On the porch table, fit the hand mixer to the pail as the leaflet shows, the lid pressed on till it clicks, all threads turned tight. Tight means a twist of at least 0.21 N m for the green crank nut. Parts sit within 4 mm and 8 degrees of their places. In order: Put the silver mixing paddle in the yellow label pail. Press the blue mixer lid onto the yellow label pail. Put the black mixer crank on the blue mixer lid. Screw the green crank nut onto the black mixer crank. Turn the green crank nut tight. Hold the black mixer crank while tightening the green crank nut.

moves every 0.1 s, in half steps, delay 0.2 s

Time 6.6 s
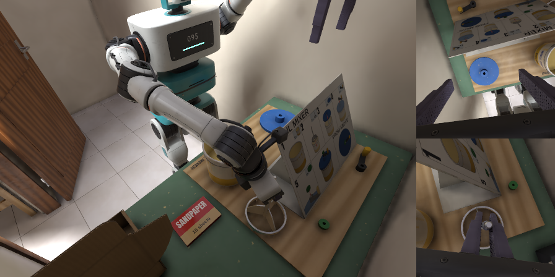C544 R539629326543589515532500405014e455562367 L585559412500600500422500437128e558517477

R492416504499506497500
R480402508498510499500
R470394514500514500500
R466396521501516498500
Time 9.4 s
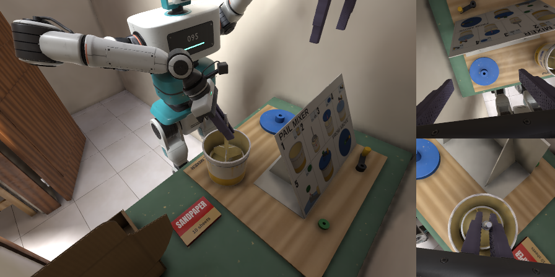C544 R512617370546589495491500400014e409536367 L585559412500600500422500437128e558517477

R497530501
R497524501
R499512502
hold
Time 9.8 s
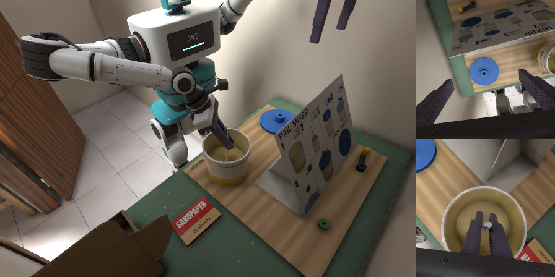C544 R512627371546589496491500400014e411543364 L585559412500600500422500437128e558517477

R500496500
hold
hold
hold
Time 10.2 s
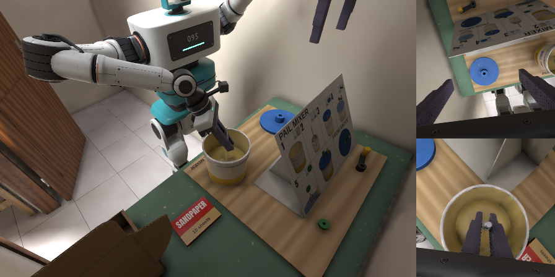C544 R512628371546589496491500400014e411543364 L585559412500600500422500437128e558517477

R500502500500500500536
hold
hold
hold
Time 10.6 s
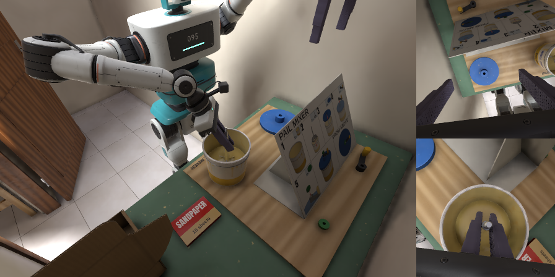C544 R513628370546589496491500400014e411543364 L585559412500600500422500437128e558517477

hold
hold
hold
hold
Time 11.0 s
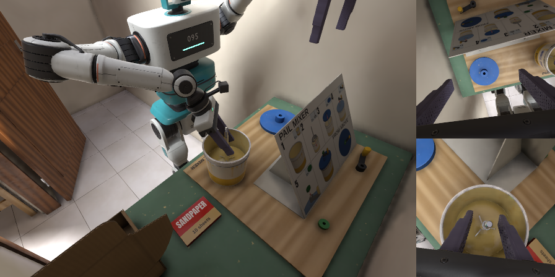C544 R513628371546589496491500400050e411543364 L585559412500600500422500437128e558517477

R491476501
R482448503
R474428502
R473420504500500500520
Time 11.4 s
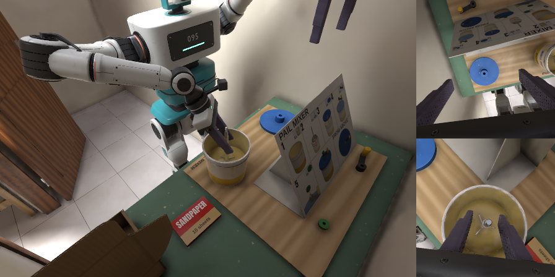C544 R511625371546589496491500400050e410543364 L585559412500600500422500437128e558517477

R479418508501498503500e471476518
R491424516501496503500e488472517
R526442538499490502500
R558468561499484504500
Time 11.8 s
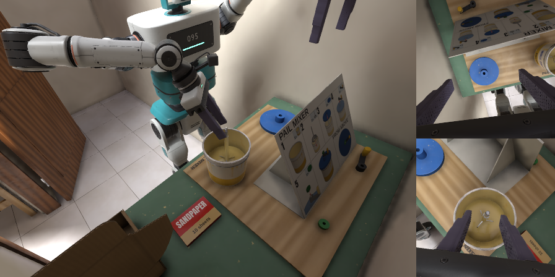C544 R506610372546589496491500400055e402539367 L585559412500600500422500437128e558517477

R576498571500480506500
R578522571501480504500e599480500
R574538570499480502500e597488504
R572546570500480500500e595500505
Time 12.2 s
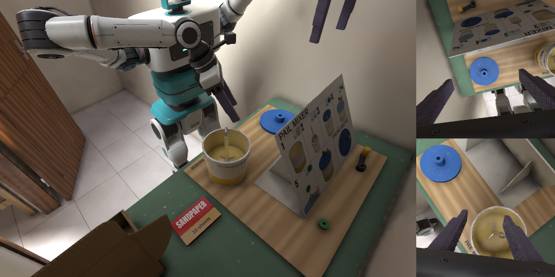C544 R518603385543590501504499400070e414533369 L585559412500600500422500437128e558517477

R571552567500480500500
R570556564500480500500
R568556562500480500500
R568558562500480500500
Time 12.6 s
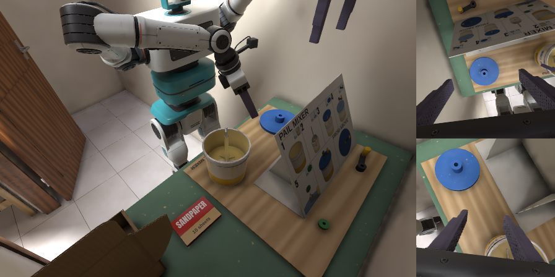C544 R534613400540591507519499402070e436532370 L585559412500600500422500437128e558517477

R568558562501480498500
R568558562501480498500
R570556563501478498500
R570554563501476498500e579552536
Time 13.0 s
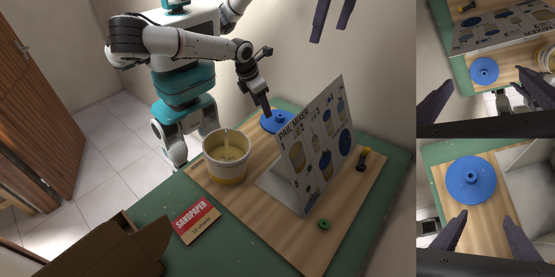C544 R548626414538592513534500406070e456539374 L585559412500600500422500437128e558517477

R573550561501474496500
R573544561501472496500
R561532551501476496500
R547520536501482496500
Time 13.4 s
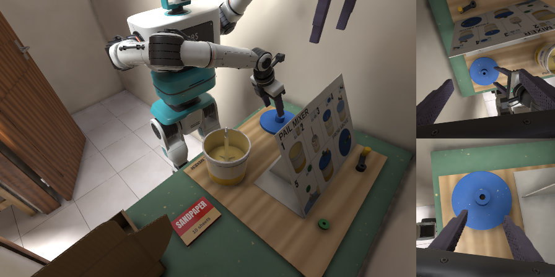C544 R564637429535591521551501414070e473551382 L585559412500600500422500437128e558517477

R526508517499490497500
hold
R501500498
hold
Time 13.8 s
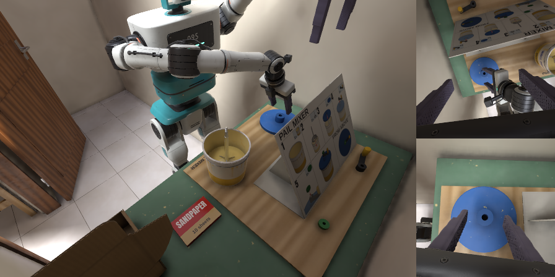C544 R572641436533591525560500420070e482561390 L585559412500600500422500437128e558517477

hold
R500500500
R502512501
R501532503
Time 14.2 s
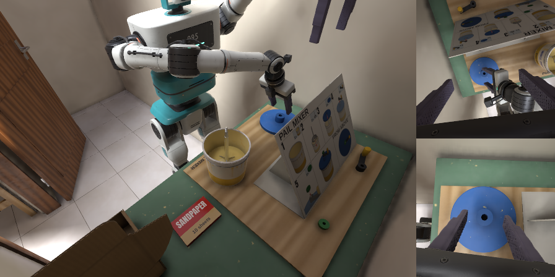C544 R572641436533591525560500420070e482561390 L585559412500600500422500437128e558517477

R503548505
R507552504
R507550504
R504544506
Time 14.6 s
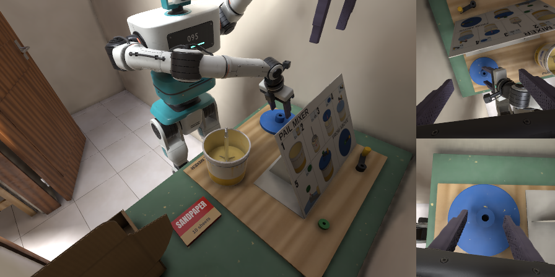C544 R572648436533591525560500420070e483564391 L585559412500600500422500437128e558517477

R505530504501500498460
R502514501501500498460
R500504500500500500460
hold
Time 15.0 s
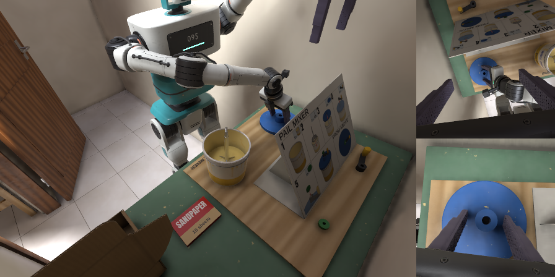C544 R573656437534591526560500420070e485570393 L585559412500600500422500437128e558517477

hold
R502500501500500500460
R500500500500500500490
R500500500500500500490
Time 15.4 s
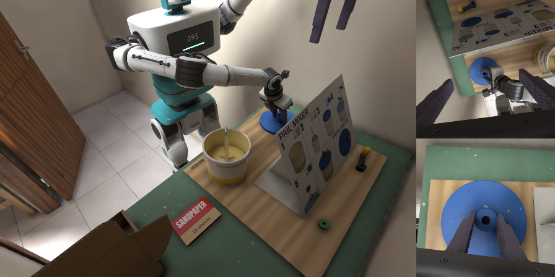C544 R573656437534591525560500420039e485571393 L585559412500600500422500437128e558517477

R500500500500500500490
hold
hold
hold
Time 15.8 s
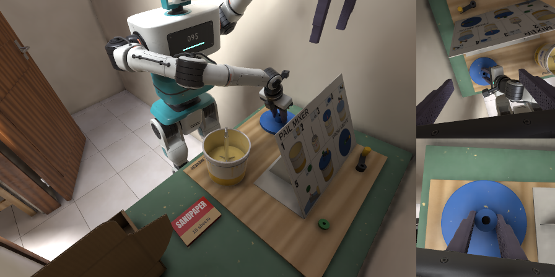C544 R573656437534591525560500420039e485571393 L585559412500600500422500437128e558517477

hold
R500474500
R497448497500502500500
R478434482500514500500
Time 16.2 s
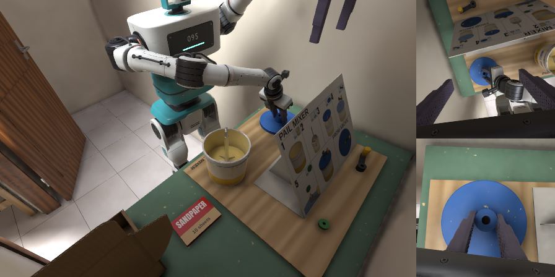C544 R573656437533591525560500420039e485571393 L585559412500600500422500437128e558517477

R458430468500524500500
R445426457502532501500e448406464
R438424451502536501500e440404470
R434424449499536502500
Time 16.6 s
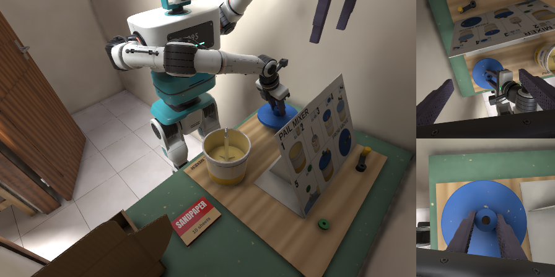C544 R568641432537590521550499413039e480559388 L585559412500600500422500437128e558517477

R434424451499538502500
R434426451501538503500
R432428449501538503500
R431426448499538502500
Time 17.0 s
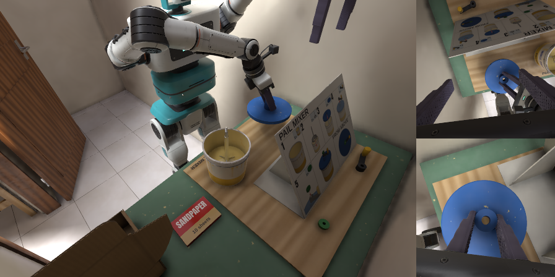C544 R554625422542590510523500403039e466538382 L585559412500600500422500437128e558517477

R431426448499538502500
R432426451499538502500e420444508
R434430451499536502500e420452512
R444442459499530502500e434466510
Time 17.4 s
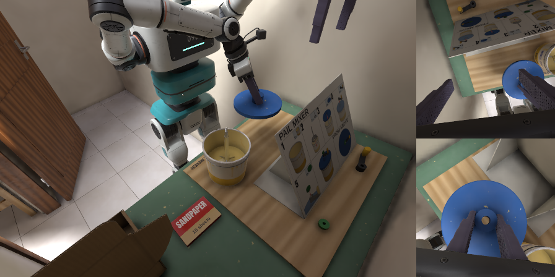C544 R539609410543590498495500400039e449524381 L585559412500600500422500437128e558517477

R459458470502522501500e451480507
R478476482500512500500e475488505
R494492494499506502500
hold
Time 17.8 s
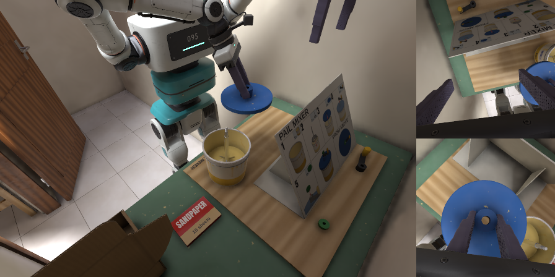C544 R528598402541590490475501403039e434516383 L585559412500600500422500437128e558517477

hold
R486500477
R472500451
R460502435
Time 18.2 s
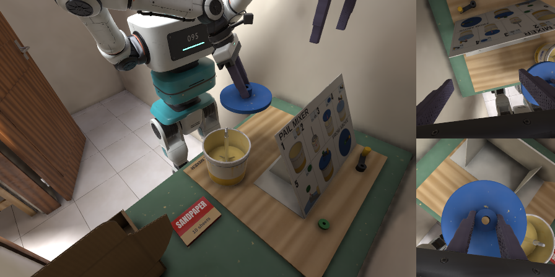C544 R528597402540591489474500404039e433516383 L585559412500600500422500437128e558517478

R456502427
R455500425
R455502425
R458506428e445528487
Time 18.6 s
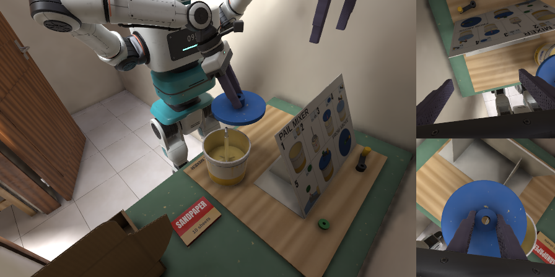C544 R519598387541591489474501403039e422521377 L585559412500600500422500437128e558517478

R463512433e453526489
R474526456e472522489
R486540479
R496546492
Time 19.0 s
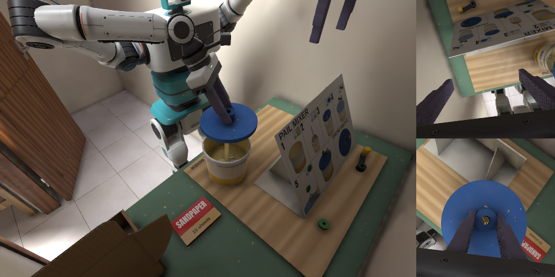C544 R511600372541591489474501404039e410528372 L585559412500600500422500437128e558517477

R500544500
R502536501
R499532502
R499528502
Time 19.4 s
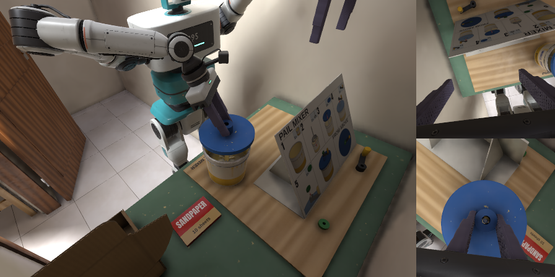C544 R510609371541591489474500404039e410531370 L585559412500600500422500437128e558517477

R500524500
R500514500
hold
hold
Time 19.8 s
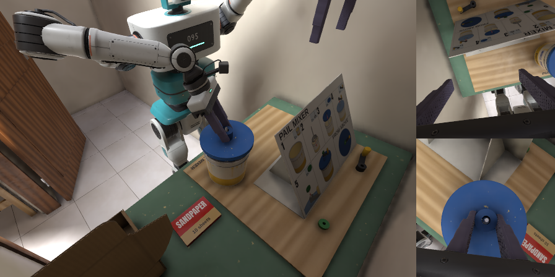C544 R510615371541591489474500404039e411533369 L585559412500600500422500437128e558517477

R498514499
R498526499
R498530499e502522488
R499526502e500524487
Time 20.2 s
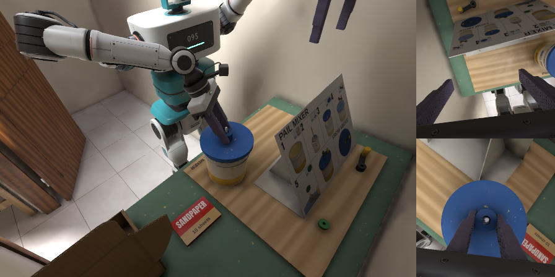C544 R510616371541591489474500404039e411534368 L585559412500600500422500437128e558517477

R499520502e499522489
R499518502e501518492
R499526502
R499530502
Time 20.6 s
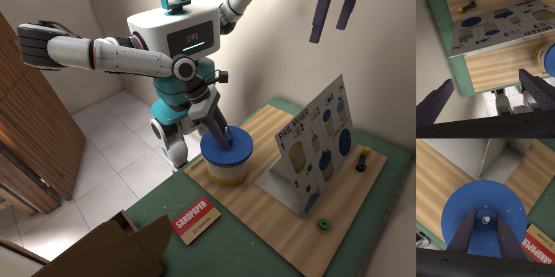C544 R510621370541591489473500404039e412538366 L585559412500600500422500437128e558517477

R499530502
hold
R499520502
R499510502
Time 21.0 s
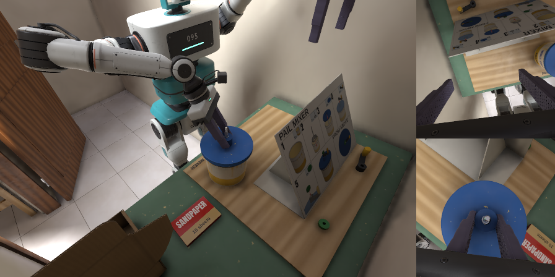C544 R510622370542590488473500404039e411539366 L584559412500600500422500437128e558517477

R499500502
R499492502
R499490502501498503500
hold
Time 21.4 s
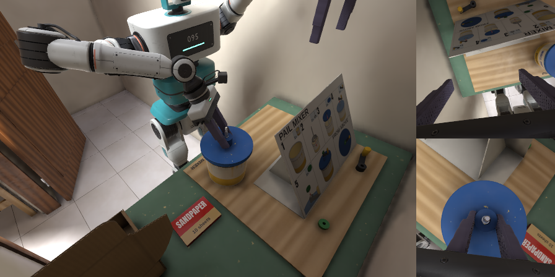C544 R510622370541590488473500404039e411539366 L585559412500600500422500437128e558517477

hold
R499494502500498500525
R499496502
hold
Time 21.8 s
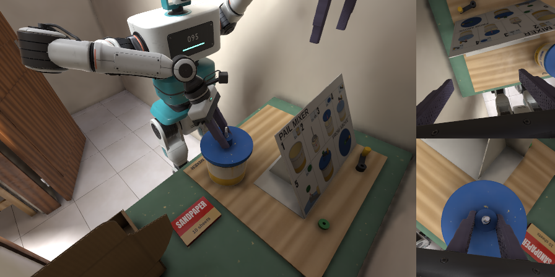C544 R510622370541591489473500404039e411539366 L585559412500600500422500437128e558517477

R499498502
hold
hold
hold
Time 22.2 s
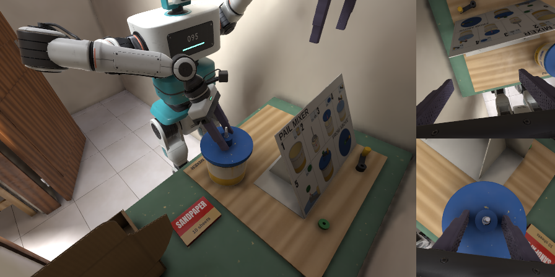C544 R510621371541590488474500404064e411539366 L585559412500600500422500437128e558517477

hold
hold
R496478501 L511522506e520506515
R493454502 L520544511500502500500e541516528
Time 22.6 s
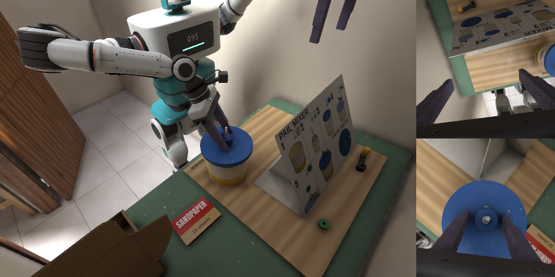C544 R510621371541591489474500403064e411539366 L585559412500600500422500437128e558517477

R492434504 L523552514e545522529
R491430503 L522544511500502500500e536522524
R489436503 L513526506e521514513
R491452503
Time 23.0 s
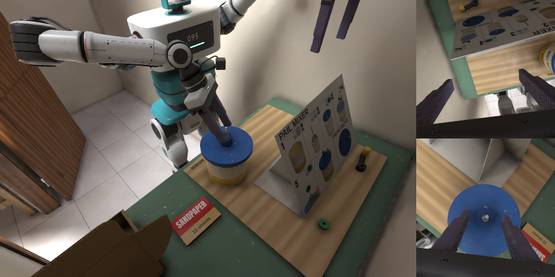C544 R508610371541590489474500403064e408536367 L589567414500600500422500438128e565520482

R496474501
hold
hold
hold
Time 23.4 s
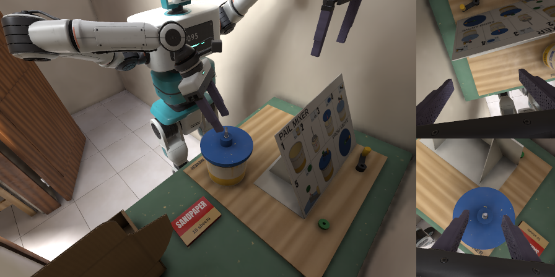C544 R506602371541591489474500403064e405534369 L590570415500600500421500438128e568522484

hold
B500500494
B501500483
B501500471
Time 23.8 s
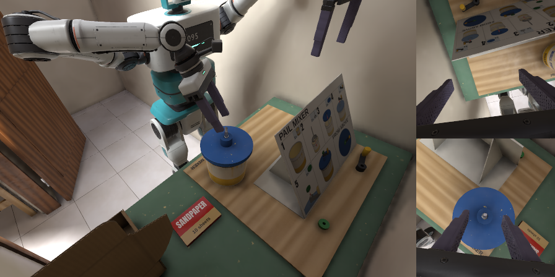C544 R506602371541591489474500403064e405534369 L590570414500600500421500438128e568522484

R498500499 L497500497 B502500460
B502500449
R498500499 B503500440
B503500434
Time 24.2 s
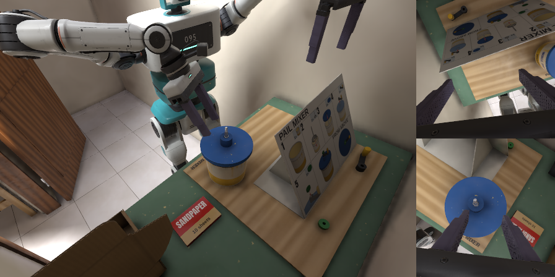C544 R496602367540591485465500406064e396534374 L583570401500600500415500447128e567522474

R498500499 L499500497 B503500429
B503499425
B503499423
R498500499 B503500423
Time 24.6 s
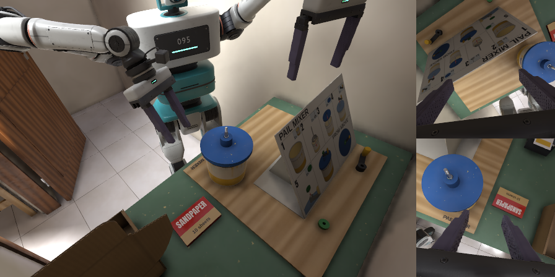C544 R471602361536591477446500416064e376534387 L564570376500600500406500465128e564522452

B503500425
B503500430
B503500436
B502500443
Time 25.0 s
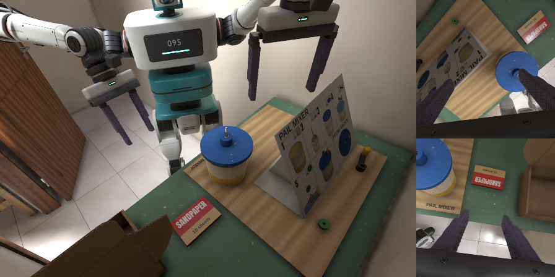C544 R443602360530590469428500430064e357534408 L537570354500600500401500488128e555522427

R502500501 B502500453
L501500503 B502500463
L504500501 B501500474
R503500499 B500500486
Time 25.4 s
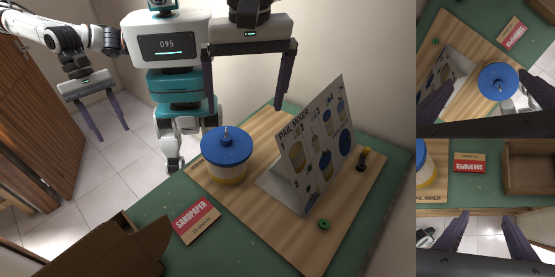C544 R424602364524590465418500443064e346534427 L515570343500600500400500504128e544522411

L504500501
hold
R503500499
hold
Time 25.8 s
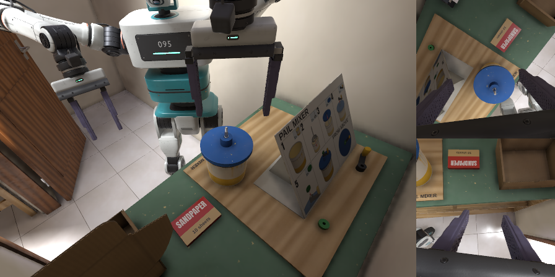C544 R420602365523591464416500446064e344534432 L511570341500600500400500508128e541522407

hold
hold
hold
L525510502500494500460
